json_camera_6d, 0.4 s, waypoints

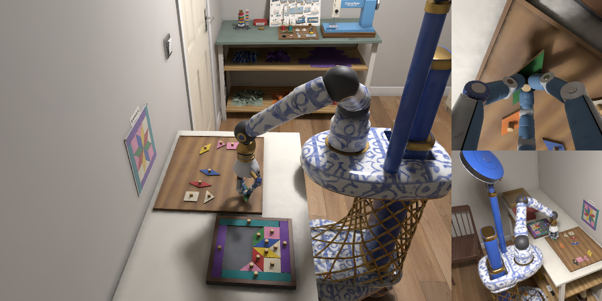R 73 144 1284, 4 81 59, -99 -3 10, 7, tips 0 -11 146, 9 5 146, -10 6 146. Base. Camera 1717, -5 -81 -59
{"arm": {"position": [0.073, 0.144, 1.284], "rotation": [-0.103, 0.587, -0.803, -0.994, -0.031, 0.105], "gripper": 0.007, "thumb": [0.000, -0.011, 0.146], "index": [0.009, 0.005, 0.146], "middle": [-0.010, 0.006, 0.146]}, "base": [0.000, 0.000, 0.000]}

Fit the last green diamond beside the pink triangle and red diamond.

{"arm": {"position": [0.066, 0.207, 1.161], "rotation": [-0.332, 0.568, -0.753, -0.943, -0.167, 0.289], "gripper": 0.000, "thumb": [0.000, -0.004, 0.143], "index": [-0.002, -0.001, 0.140], "middle": [0.000, 0.000, 0.140]}, "base": [0.000, 0.000, 0.000]}
